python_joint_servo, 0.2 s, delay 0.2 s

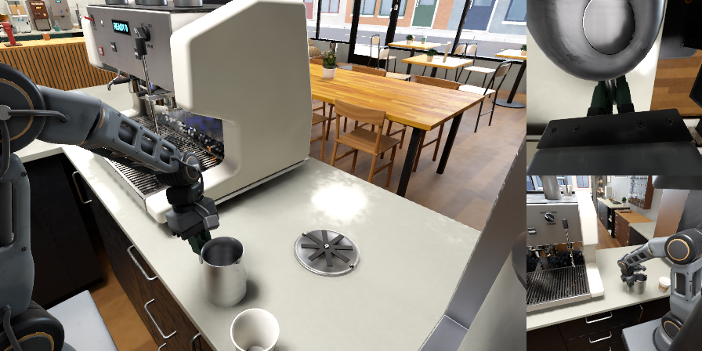R joints -19 10 124 -19 51 115, 405 66 87, 2 -26 -97, -99 -11 1, 10. Torso joints 532. Camera 161 -419 578, 57 65 -50, 75 -66 0
arm.servo_j([-0.325, 0.181, 2.161, -0.333, 0.890, 2.004])
arm.gripper.move(0.010)
torso.move(0.532)

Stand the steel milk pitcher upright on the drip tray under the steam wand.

arm.servo_j([-0.343, 0.003, 2.119, -0.304, 1.069, 1.815])
arm.gripper.move(0.000)
